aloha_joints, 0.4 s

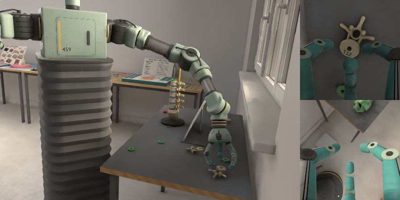R joints 87 59 -66 123 107 -122 -138, 528 -324 435, 58 -14 -80, -48 -85 -20, 44, tips 0 -30 147, 26 15 147, -26 15 147. L joints 67 51 -113 56 125 -31 74, 572 472 27, 37 -13 -92, -26 -96 3, 48, tips 0 32 139, 38 -22 146, 18 11 95. Torso joints 446. Base. Camera 1250 -223 523, -86 45 -25, 45 89 5
[1.177, 0.897, -1.970, 0.976, 2.175, -0.540, 1.292, 0.34, 0.000, 0.032, 0.139, 0.038, -0.022, 0.146, 0.018, 0.011, 0.095, 1.524, 1.036, -1.158, 2.152, 1.862, -2.131, -2.412, 0.31, 0.000, -0.030, 0.147, 0.026, 0.015, 0.147, -0.026, 0.015, 0.147, 0.446, 0.000, 0.000, 0.000]

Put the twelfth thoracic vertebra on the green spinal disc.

[1.103, 0.863, -1.906, 0.893, 2.218, -0.543, 1.209, 0.34, 0.000, 0.032, 0.139, 0.038, -0.022, 0.146, 0.017, 0.011, 0.095, 1.525, 1.036, -1.158, 2.152, 1.862, -2.131, -2.411, 0.31, 0.000, -0.030, 0.147, 0.026, 0.015, 0.147, -0.026, 0.015, 0.147, 0.446, 0.000, 0.000, 0.000]
